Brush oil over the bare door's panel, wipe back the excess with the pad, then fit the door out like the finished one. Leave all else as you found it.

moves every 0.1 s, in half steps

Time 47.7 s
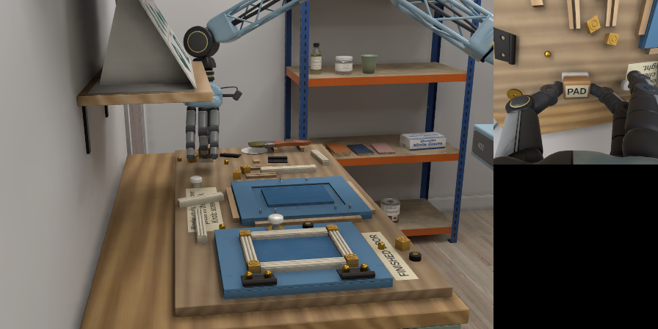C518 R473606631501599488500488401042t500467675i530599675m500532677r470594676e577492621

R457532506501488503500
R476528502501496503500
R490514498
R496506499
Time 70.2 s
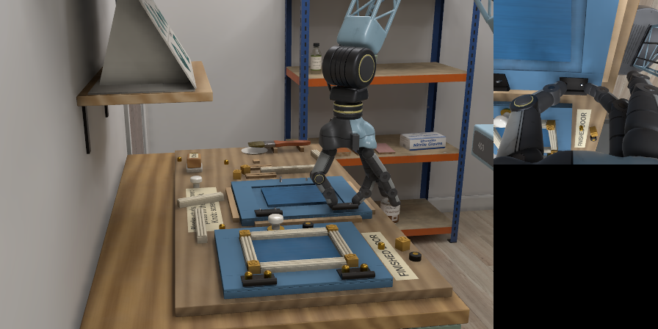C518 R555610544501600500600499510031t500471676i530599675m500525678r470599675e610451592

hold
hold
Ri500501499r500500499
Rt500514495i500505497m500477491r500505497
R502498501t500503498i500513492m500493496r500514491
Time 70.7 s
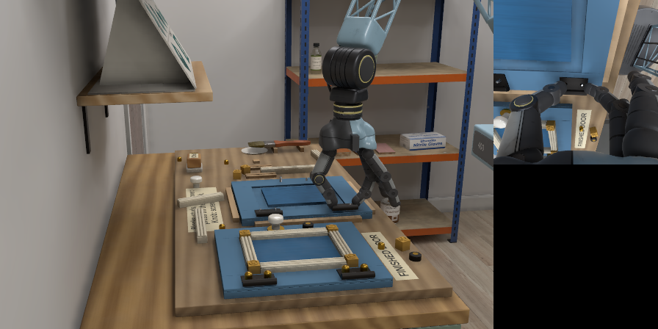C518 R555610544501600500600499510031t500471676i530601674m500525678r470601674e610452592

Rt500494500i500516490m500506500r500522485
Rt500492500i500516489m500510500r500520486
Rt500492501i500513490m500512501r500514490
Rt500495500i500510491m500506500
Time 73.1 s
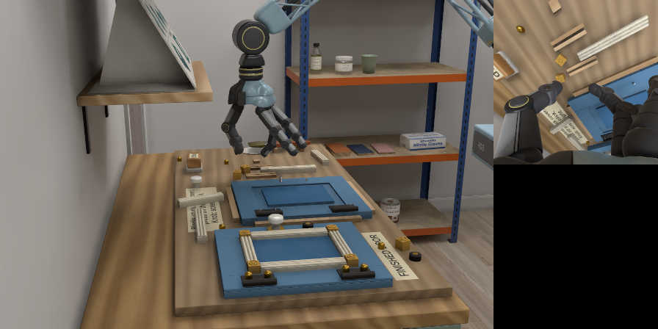C518 R504600612500600500590500457048t500463676i530624657m500535678r470622659e601467620

R429506593501522503500
R431508594502522501500
R429510593502522501500
R427512593501522503500
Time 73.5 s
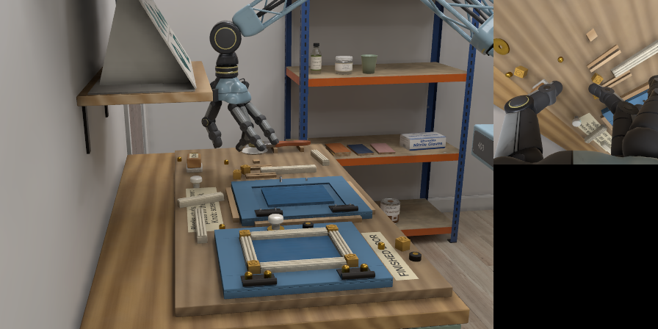C518 R488602633501600500582499443048t500463676i530624657m500535678r470622659e592479627

R429514593501522503500
R429516593503522503500
R431520590503520503500
R435522585501520503500
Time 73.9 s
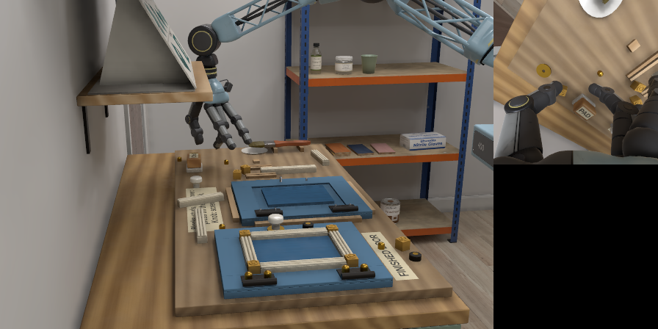C518 R473606653500600500572500430048t500463676i530624657m500535678r470622659e582495632

R441522579501518503500
R454522562502514501500
R466518541502510501500
R480512520503506503500
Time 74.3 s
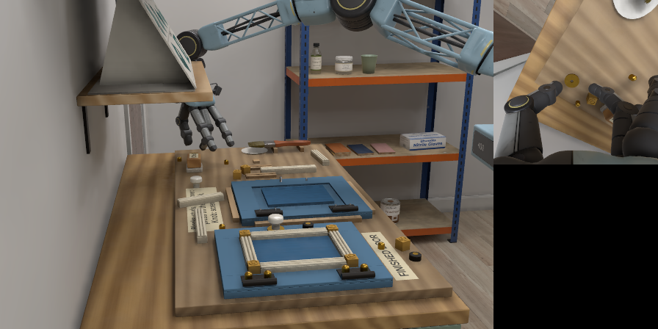C518 R464610665500600500564500424048t500463676i530624657m500535678r470622659e573513634

R493506508
hold
R498498499500500500500
hold
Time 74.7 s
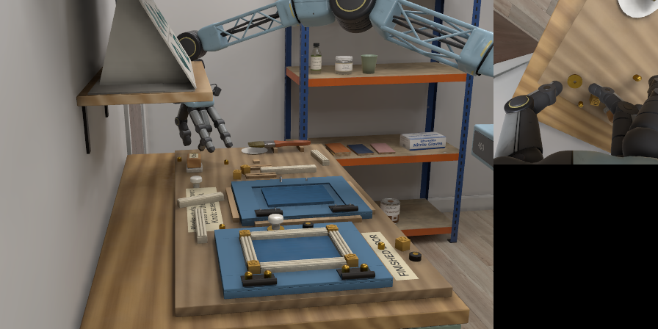C518 R464610666499600501564501423048t500463676i530624657m500535678r470622659e573514634

hold
Rt500502500m500499500r500502498
Rt500505500m500495500
Rt500509500m500492500
Rt500511500m500490500
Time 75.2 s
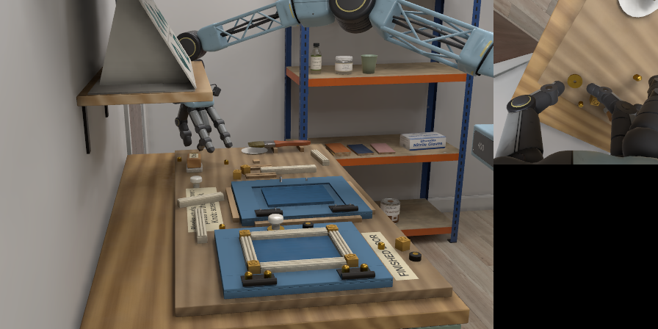C518 R464610666499600501564501423038t500469676i530624657m500529678r470621660e572514634

R501500498t500503499i500500501m500496499
Rt500511497i500498502m500483495r500501499
R500500500t500502500i500500501m500499500r500503497
Rt500503501m500498502
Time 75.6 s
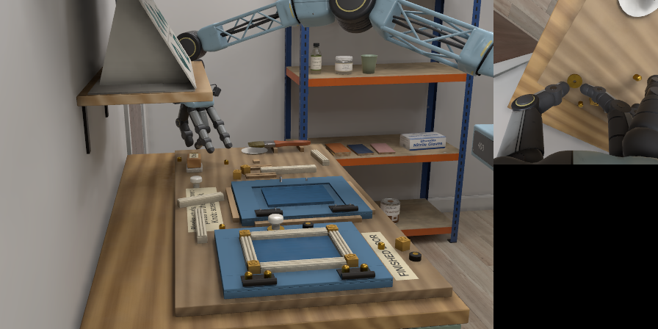C518 R464610666499600501564501423021t500476675i530624658m500520676r470620661e572514634

Rt500506498i500498501m500492498r500503498
Rt500499501i500500499m500502501r500504496
Rt500503499i500499500m500495498r500503497
Rt500498501i500503498m500505502r500503497
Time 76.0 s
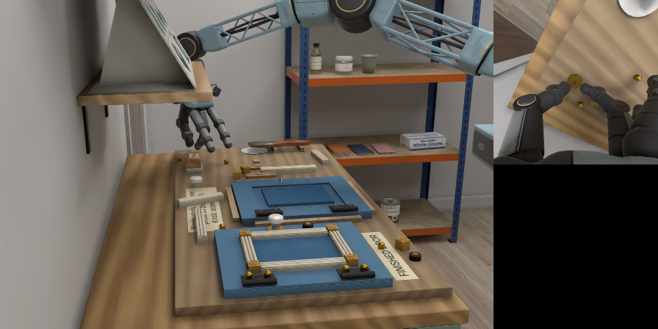C518 R464610666499600501564501423017t500478675i530623658m500518676r470624658e572514634

R500502500t500499501i500501500
R499502497i500501500m500504502r500501499
R499504497
R499504497
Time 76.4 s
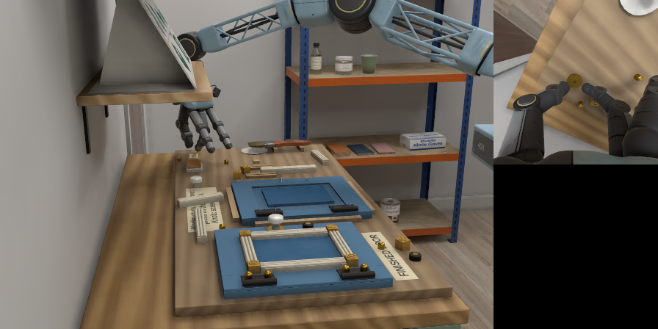C518 R463611665499600501564501423022t500476676i530625657m500521678r470625657e572514634

R498506499
R498510499
R501514498
R501516498
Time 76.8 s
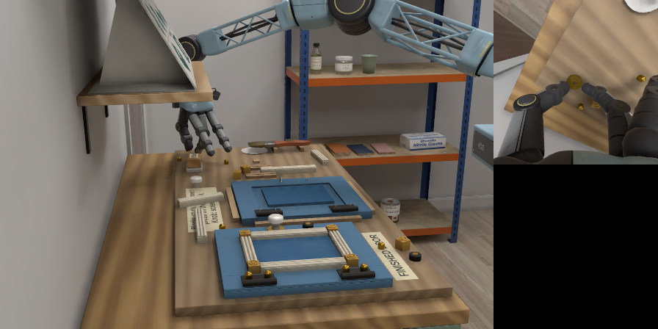C518 R463614665499600501564501423022t500476676i530625657m500521678r470625657e572515634

R500514500
R500510500
R500506500
hold
hold
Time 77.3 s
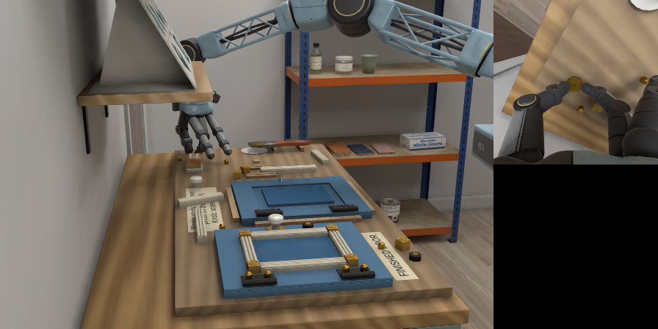C518 R463615665499600501564501423022t500476676i530625657m500521678r470625657e571517634

R502500501t500503500m500496500
R504498500t500505500m500495500
Rm500495500
R502498501t500505500m500495500
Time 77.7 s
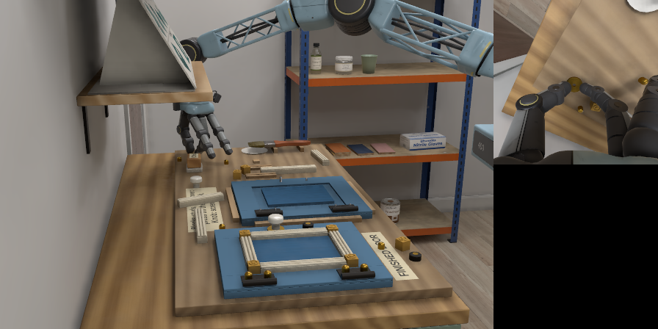C518 R464615665499600501564501423014t500480676i530625657m500517678r470625657e572516634

Rt500505500m500495500
Rt500505500m500495500
Rt500505500m500494500
Rt500502499m500496498r500499501
Rt500504498i500496503m500493497r500495505
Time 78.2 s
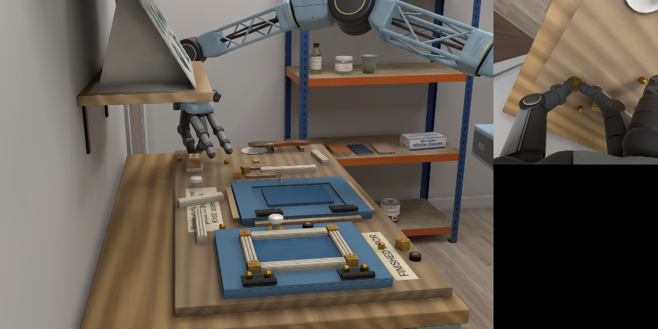C518 R464615665499600501564501423009t500483677i530625657m500515679r470625657e572516634

Ri500493506r500493506
Ri500493506r500493506
Ri500492506r500493506
R500498500i500493505r500492506
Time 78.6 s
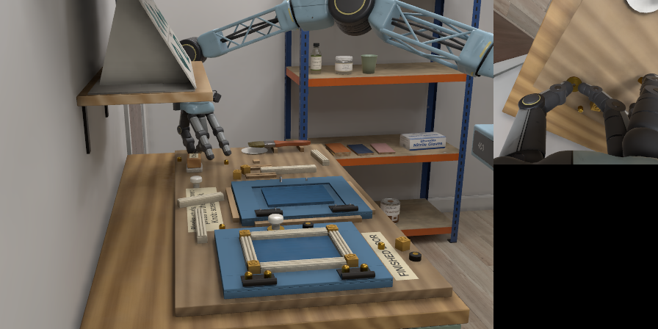C518 R464615665499600501564501423009t500483676i530617663m500514679r470617663e572516635

R501494496
R509484488i500494504r500498502
R517472478i500494504r500498501
R531462462i500494504
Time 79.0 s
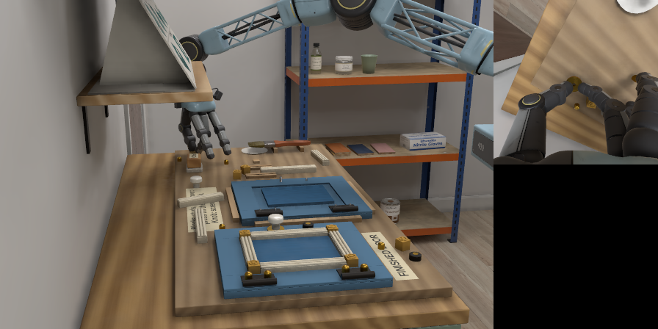C518 R465612663499600501564501423008t500483676i530610669m500514678r470612667e574511634

R544462444
R559464426i500497501r500497502
R568466414
R569472410
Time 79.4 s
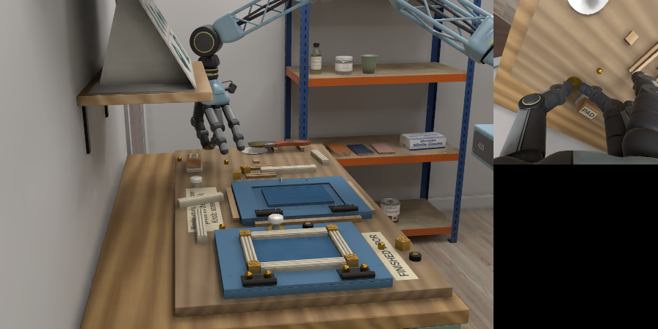C518 R477605648499600502564502423008t500483676i530605671m500514678r470608669e584491630

R570476409
R570482409
R572486409
R572490409
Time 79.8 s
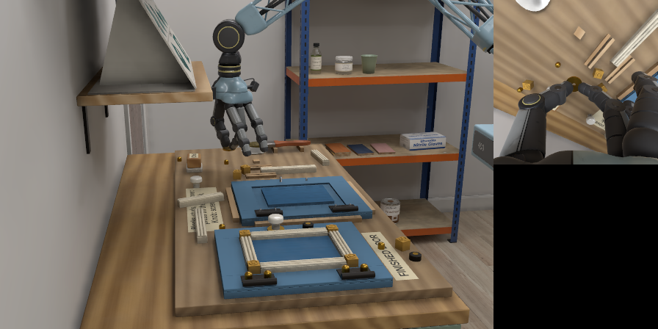C518 R493601628498600501564502423008t500483676i530605671m500514678r470607670e594474622

R573494407
R571498407
R570502409
R571508411
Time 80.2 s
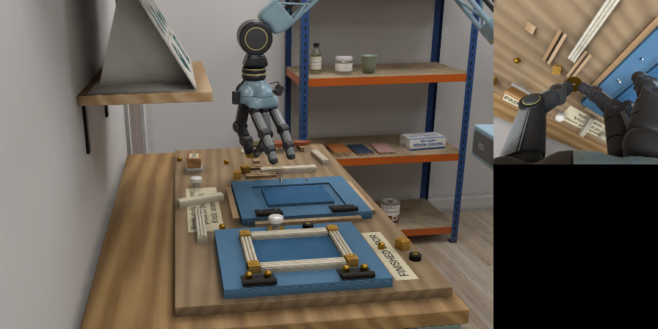C518 R509600608498600501564502423008t500483676i530605671m500514678r470607670e603462612

R568514414
R559516428
R547518443
R531516462
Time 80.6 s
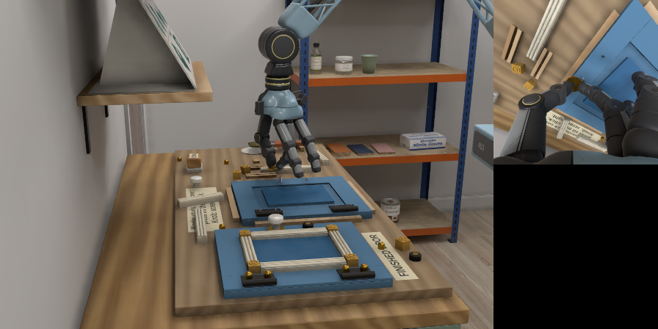C518 R521604592498600501564502423008t500483676i530605671m500514678r470607670e607457605

R516514480
R505508491
R501504498
R500502500
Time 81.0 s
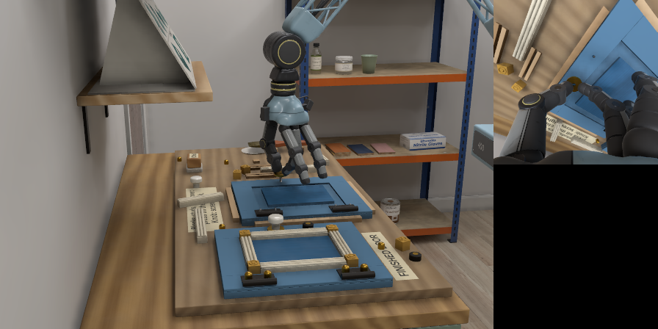C518 R524606589499600501564501423008t500483676i530605671m500514678r470607670e606456604

hold
hold
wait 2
R498502499
R499504497
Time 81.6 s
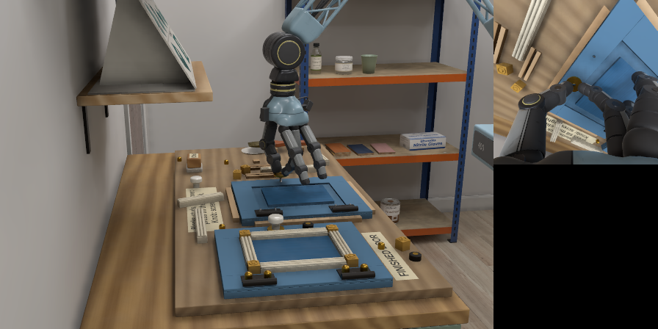C518 R523606589499600501564501423008t500483676i530605671m500514678r470607670e606457604

R499506497
R498508499
R500510500
R500512500
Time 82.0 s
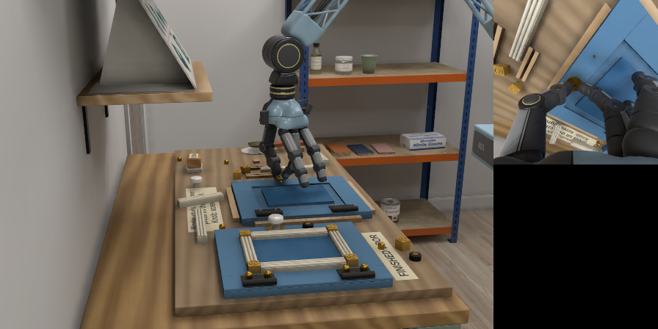C518 R523608589499600501564501423008t500483676i530605671m500514678r470607670e605458604

R500512500
R500510500
R500508500
R500506500
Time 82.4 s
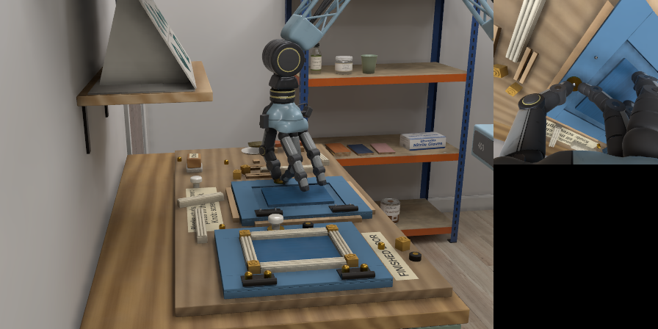C518 R523610589499600501564501423008t500483676i530605671m500514678r470607670e604459604

hold
hold
R500500500
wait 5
Rt500503498i500501500m500495497r500500499
R501498498t500498499i500508496m500501498r500506496
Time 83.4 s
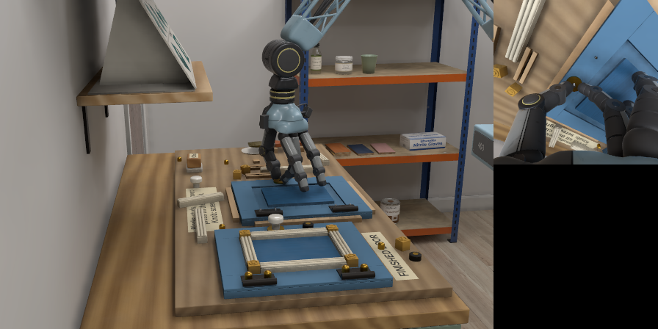C518 R523610589499600501564501423008t500482676i530606670m500514678r470607670e603459604

Rt500492500i500513492m500509500r500514490
R500498500t500489500i500516489m500513500r500515489
Ri500512490m500512501r500512491
R500498500
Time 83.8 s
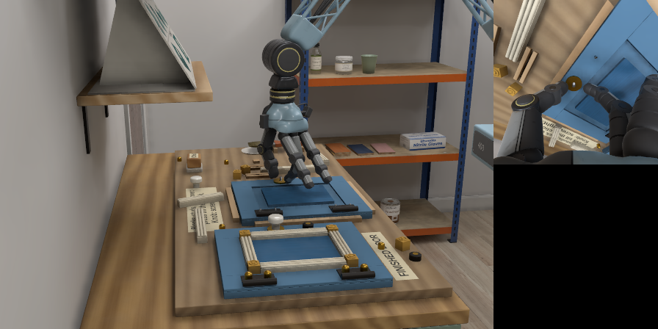C518 R523610589499600501564501423030t500473676i530621660m500526678r470624658e604459604

R500492500t500497500i500504496
R500486500i500503497
R497484503500502500500i500503497
R490484509500508500500
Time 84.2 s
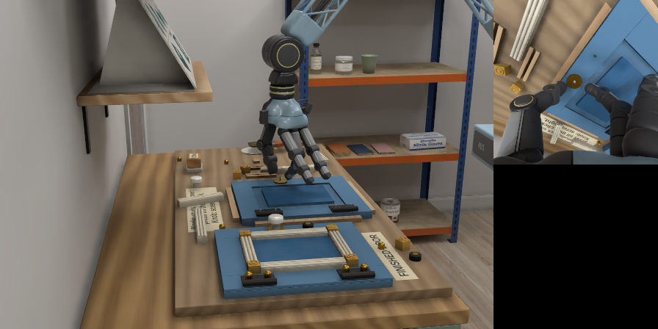C518 R523607589499600501563501422033t500471676i530619662m500527678r470624658e605458604

R476478525500520500500i500503497
R459472542500534500500i500503497
R439470561500548500500i500503497
R425472575498560499500i500503497
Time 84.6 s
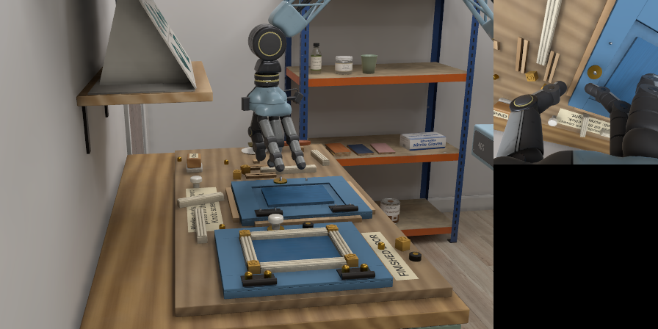C518 R512601600499600501537501407033t500471676i530617663m500527678r470624658e603459605

R418478583497568501500i500503497
R415484586499570502500
R413490585499572502500i500505496
R413496585499572502500i500506495
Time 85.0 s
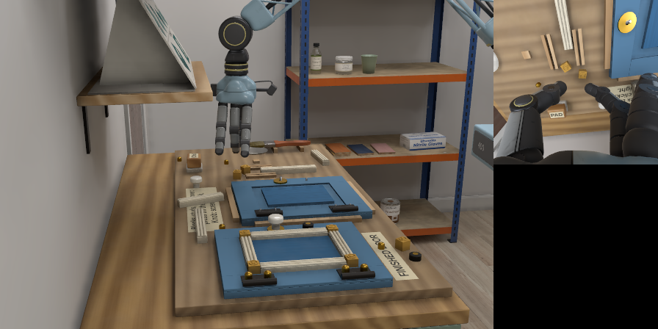C518 R494598619499600499484499401033t500471676i530617664m500527678r470624658e594467608

R414502588498572499500
R414506588498570499500i500505496
R414514588499570502500i500505496
R416520582499568502500i500505496
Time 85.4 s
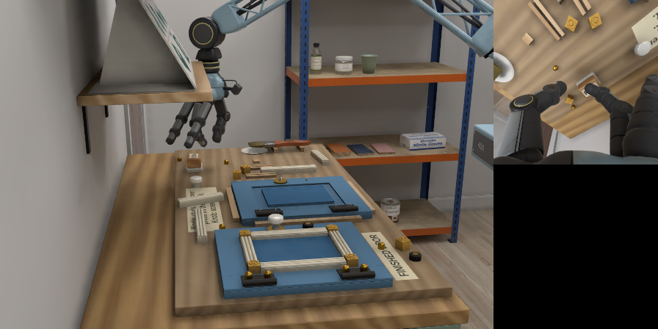C518 R475600638499600498435498424033t500471676i530622660m500527678r470624658e581482612

R427528571499560502500i500503497
R440534559499548502500
R461532541501532503500
R478526524502518501500
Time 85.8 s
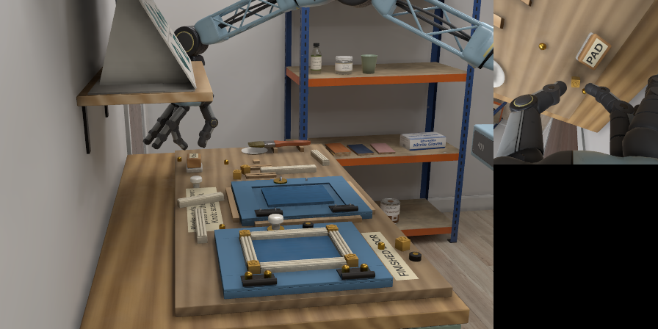C518 R464606649498600498415498448033t500471676i530624657m500527678r470624658e570500615

R490518509502508501500
R497510501
hold
hold
